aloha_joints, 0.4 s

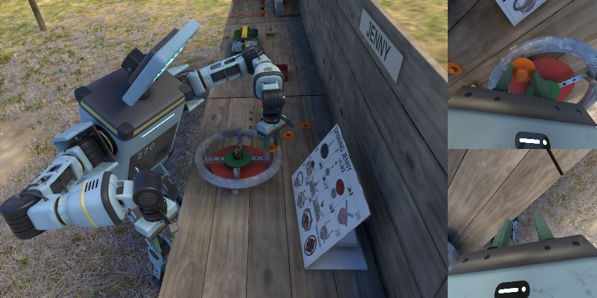R joints 140 60 -101 106 -77 96 45, 476 -329 1046, 0 -1 -100, 0 -100 1, 46. L joints 138 48 -108 104 104 -85 39, 500 250 1003, 1 0 -100, -25 -97 0, 38. Torso joints 413. Base. Camera 992 -655 1811, -49 61 -62, 81 58 -8
[2.406, 0.833, -1.878, 1.816, 1.809, -1.488, 0.681, 0.35, 2.437, 1.042, -1.771, 1.845, -1.337, 1.671, 0.791, 0.42, 0.413, 0.000, 0.000, 0.000]

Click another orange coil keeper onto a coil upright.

[2.424, 0.833, -1.861, 1.806, 1.828, -1.517, 0.674, 0.35, 2.436, 1.042, -1.771, 1.846, -1.338, 1.671, 0.791, 0.42, 0.413, 0.000, 0.000, 0.000]
